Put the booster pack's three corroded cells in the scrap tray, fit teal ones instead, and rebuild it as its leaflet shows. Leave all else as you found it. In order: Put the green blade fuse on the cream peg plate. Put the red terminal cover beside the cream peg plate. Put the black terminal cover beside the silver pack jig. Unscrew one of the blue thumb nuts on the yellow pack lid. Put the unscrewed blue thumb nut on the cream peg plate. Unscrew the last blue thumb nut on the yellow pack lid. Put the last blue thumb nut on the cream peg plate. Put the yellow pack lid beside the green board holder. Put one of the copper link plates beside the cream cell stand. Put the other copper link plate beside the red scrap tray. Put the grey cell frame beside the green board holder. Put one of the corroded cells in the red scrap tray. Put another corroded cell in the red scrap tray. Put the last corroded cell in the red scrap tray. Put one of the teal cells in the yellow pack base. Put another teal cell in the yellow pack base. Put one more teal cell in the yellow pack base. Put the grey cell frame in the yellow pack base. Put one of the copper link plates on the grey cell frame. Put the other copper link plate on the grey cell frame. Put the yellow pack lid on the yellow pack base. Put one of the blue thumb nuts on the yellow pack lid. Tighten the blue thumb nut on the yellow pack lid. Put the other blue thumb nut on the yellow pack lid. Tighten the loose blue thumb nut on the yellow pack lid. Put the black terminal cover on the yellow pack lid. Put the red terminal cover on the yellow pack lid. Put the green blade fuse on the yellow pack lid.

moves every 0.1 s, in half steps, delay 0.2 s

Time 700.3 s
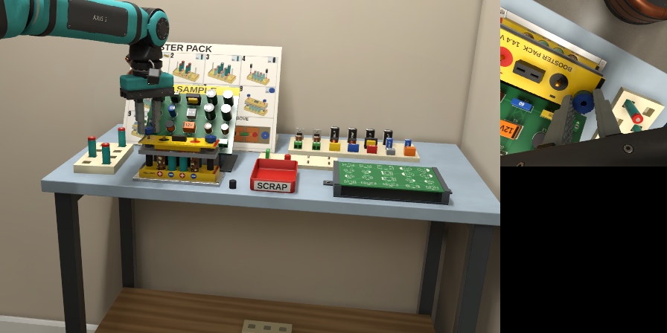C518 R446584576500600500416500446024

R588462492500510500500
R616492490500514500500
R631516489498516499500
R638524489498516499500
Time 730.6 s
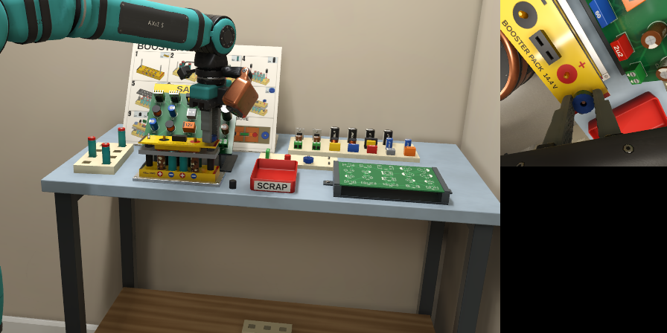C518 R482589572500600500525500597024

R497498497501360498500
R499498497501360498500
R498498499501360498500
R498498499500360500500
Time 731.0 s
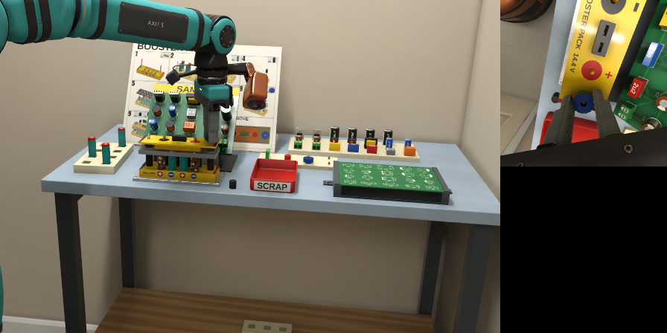C518 R482589572500600500445500583024

R498498499501360498500
R498498499501362498500
R497498497501362498500
R497498497501362498500
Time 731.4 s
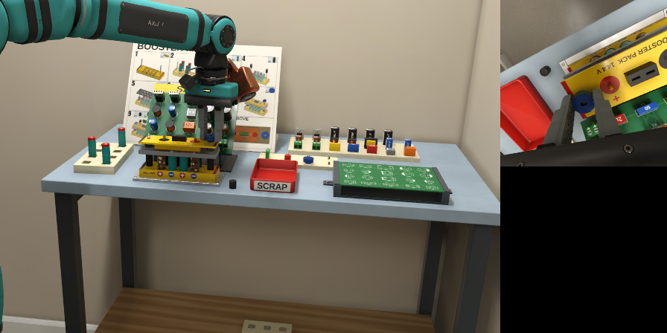C518 R482589572500600500401500515024

R497498497501360498500
R498498499501360498500
R498498499501360498500
R498498499501360498500
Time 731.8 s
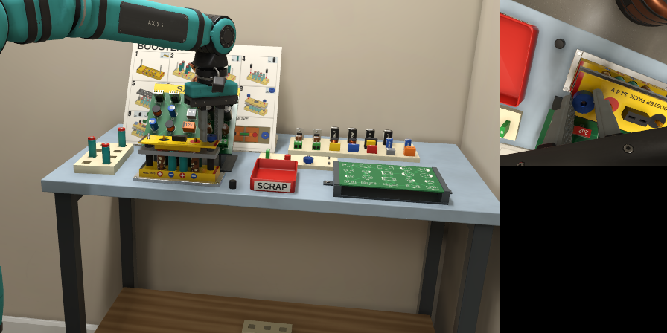C518 R482589572500600500422500437024

R498498499501360498500
R498498499501360498500
R498498499501360498500
R498498499500368500500
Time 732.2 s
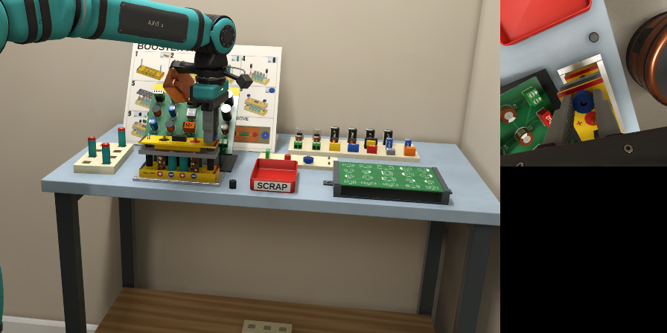C518 R482589572500600500494500400024

R498498499500406500500
R498496499500450500510
R497496497500482500508
hold
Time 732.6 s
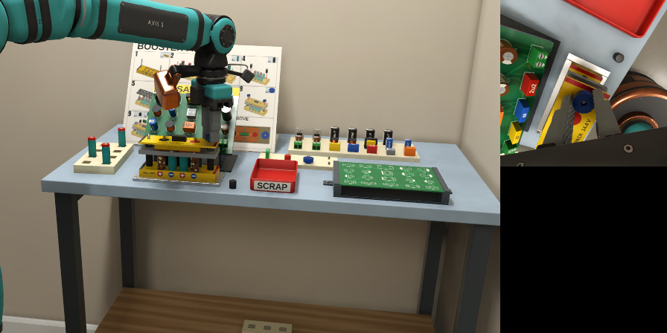C518 R482589572500600500560500420025

R497498497
hold
R498498499
hold
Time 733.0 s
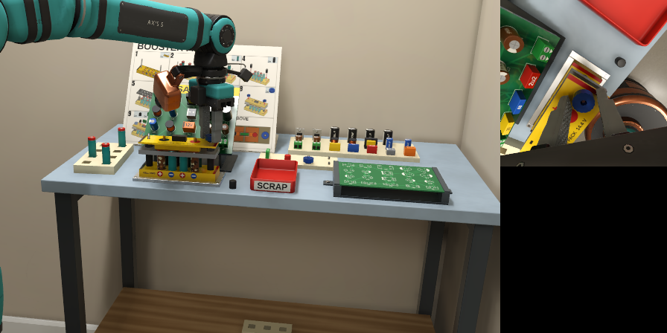C518 R482589572500600500563500423032

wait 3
R499496497501546498500
R499496497501592498500
R499496497502630501500
R498498499502638501500
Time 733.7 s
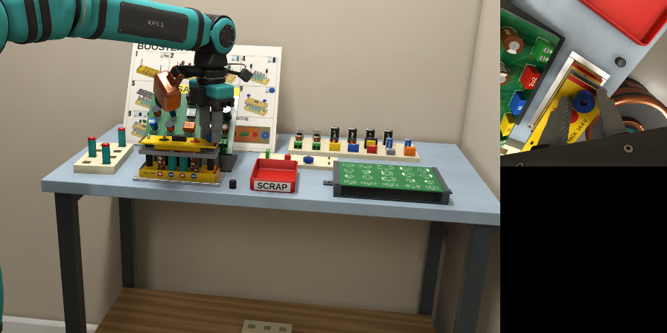C518 R482589572500600500553500415032

R498498499502640501500
R498498499500638500500
R497498497500638500500
R499498497500640500500
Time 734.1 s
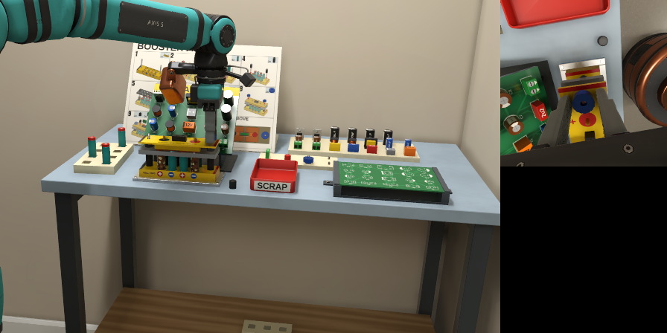C518 R482589572500600500475500403032

R497496497502640501500
R498496499503640499500
R496496499501638498500
R498498499500640500500
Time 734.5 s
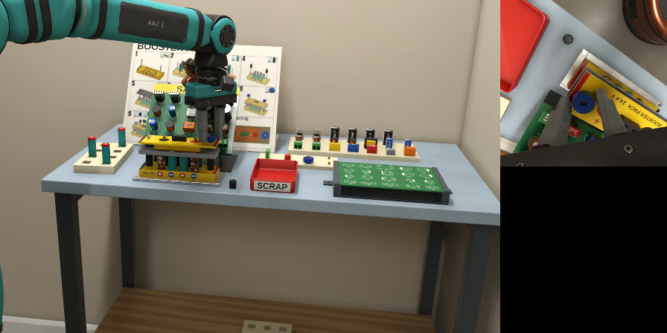C518 R482589572500600500412500453032

R498498499500640500500
R499498497500640500500
R497496497501638498500
R497496497501638498500
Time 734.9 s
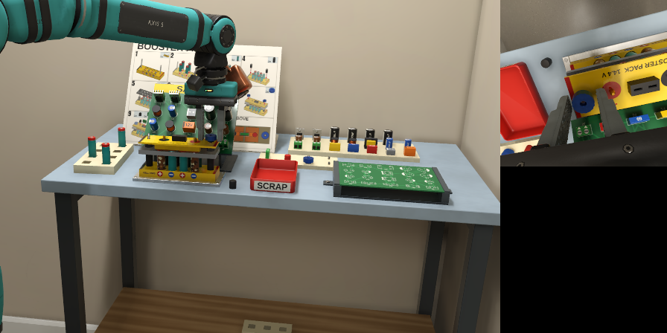C518 R482589572500600500406500534032

R498496499501638498500
R498498499500640500500
R498498499500640500500
R499498497500640500500
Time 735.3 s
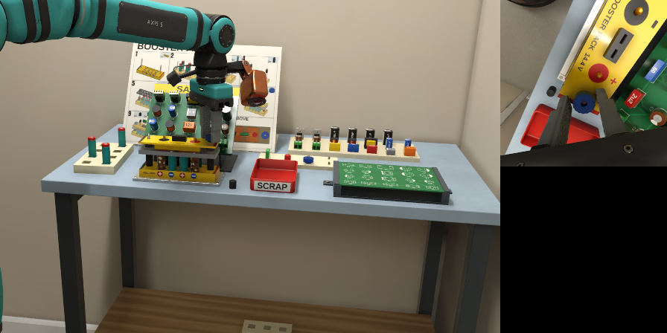C518 R482589572500600500461500592032

R499496497500640500500
R498498499500640500500
R498498499500640500500
R498498499500638500500
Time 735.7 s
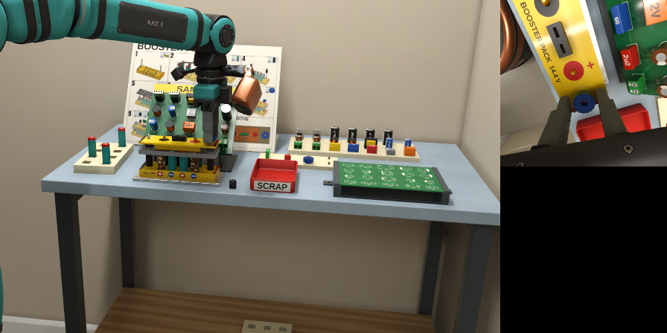C518 R482589572500600500542500591032

R499496497502638501500
R499496497502638501500
R497496497502640501500
R496498499499632502500
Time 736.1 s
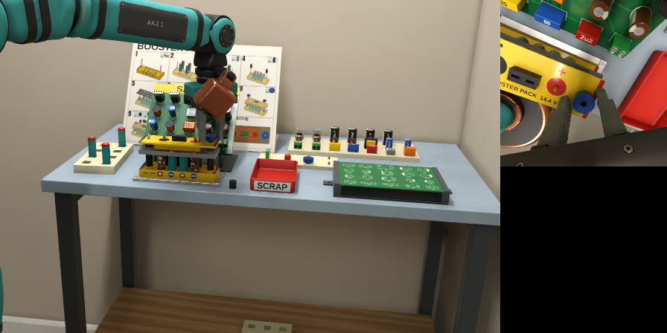C518 R482589572500600500598499520032

R496498499499594502500
R498498499500550500468
R499498497500518500500
hold
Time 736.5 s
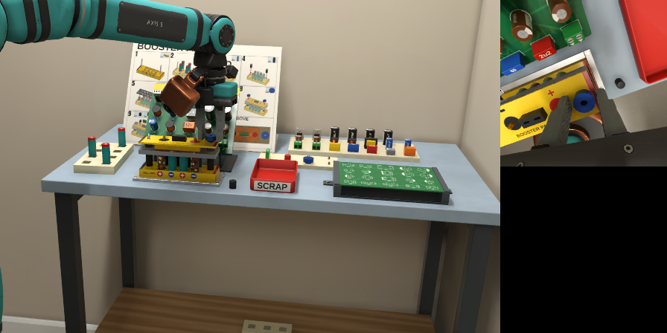C518 R482589572500600500592500460025

R499496497500502500500
hold
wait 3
R498496499500454500500
R498496499500408500500
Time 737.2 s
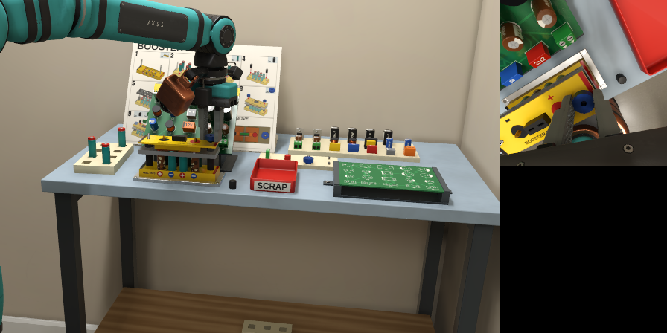C518 R482589572500600500590500457024

R498496499500370500500
R498496499500362500500
R498496499501360498500
R497496497501360498500
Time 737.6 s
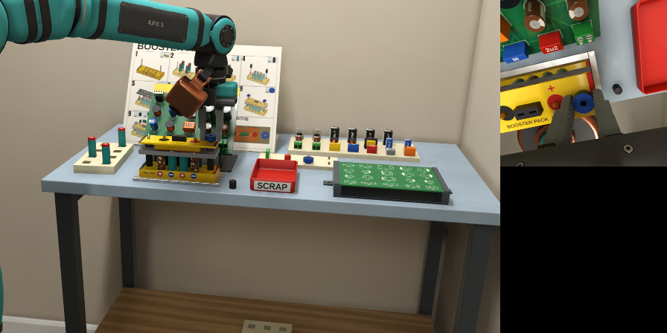C518 R482589572500600500598500518024

R497498497501362498500
R497498497500362500500
R498498499500360500500
R498498499500360500500
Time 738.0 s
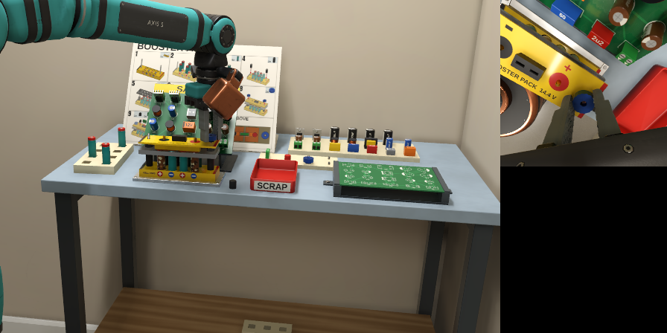C518 R482589572500600500561500579024

R498498499501360498500
R498498499501362498500
R497498497501360498500
R497498497500360500500
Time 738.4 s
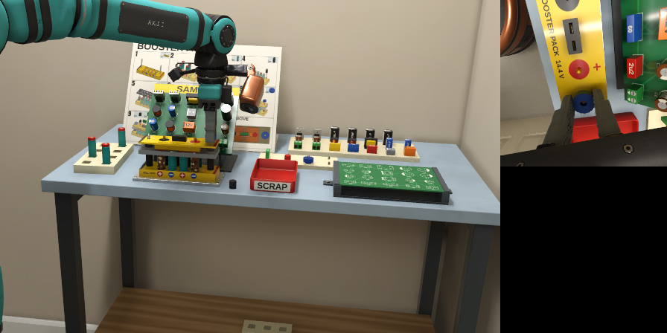C518 R482589572500600500483500599024

R497498497500360500500
R498498499500360500500
R498498499500362500500
R498498499500360500500
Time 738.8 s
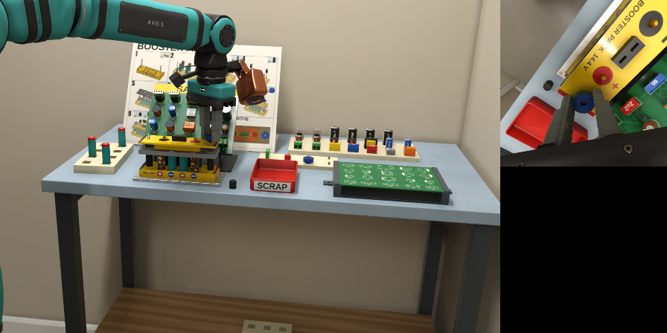C518 R482589572500600500416500554024

R499498497500360500500
R499498497500360500500
R499498497500362500500
R499498497500362500500
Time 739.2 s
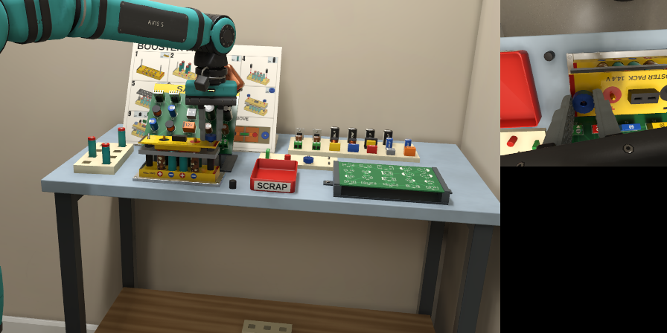C518 R482589572500600500404500474024

R498498499500360500500
R498498499500360500500
R498498499500360500500
R498498499500360500500
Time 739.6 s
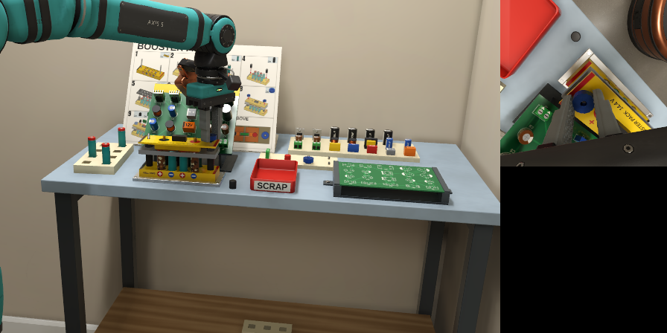C518 R482589572500600500454500411024

R499498497501360498500
R499498497501368498500
R497498497500406500500
R496496499500450500500
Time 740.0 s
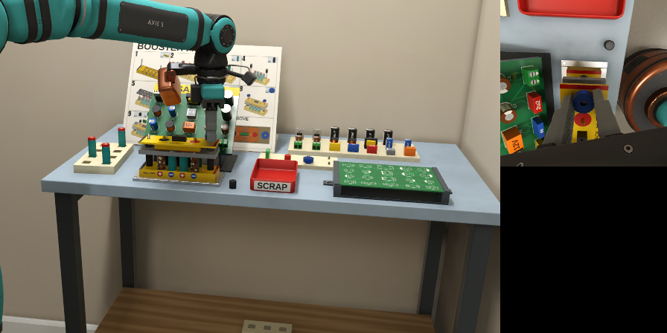C518 R482589572500600500544500410024

R498490499
R498484499500494500500
R499484497
hold
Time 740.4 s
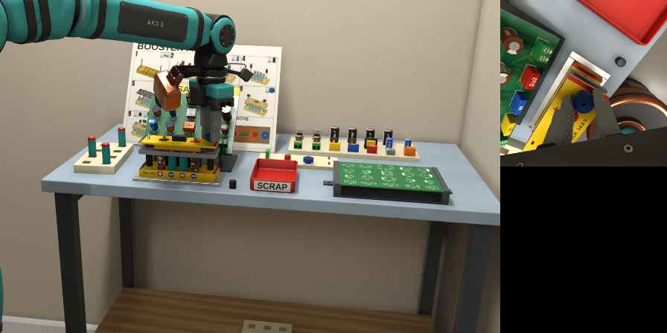C518 R482588572500600500563500422024

hold
hold
R496484499
R498466499500502500500
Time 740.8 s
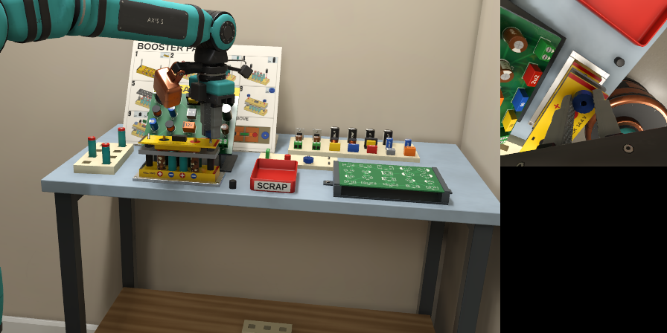C518 R482587572500600500564500423024

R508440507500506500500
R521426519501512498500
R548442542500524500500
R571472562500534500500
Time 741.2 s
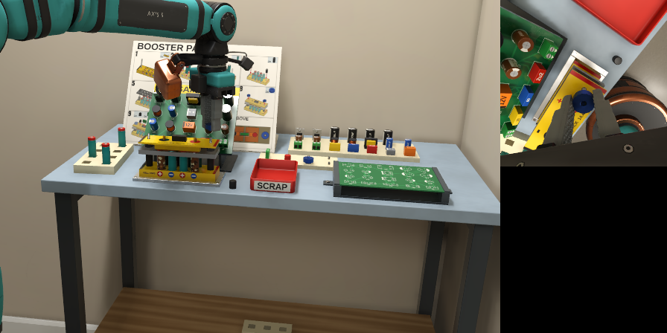C518 R483579573500600500561500421024

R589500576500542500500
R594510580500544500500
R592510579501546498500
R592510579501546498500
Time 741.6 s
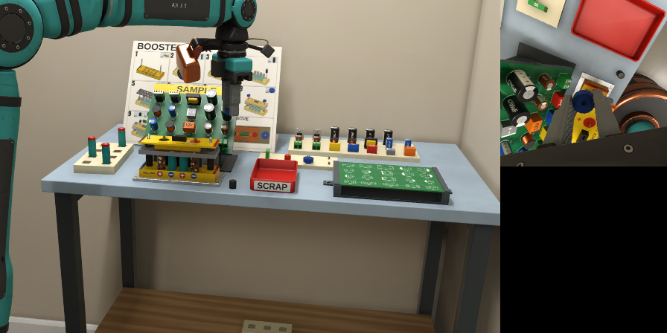C518 R497576585500600500542500409024

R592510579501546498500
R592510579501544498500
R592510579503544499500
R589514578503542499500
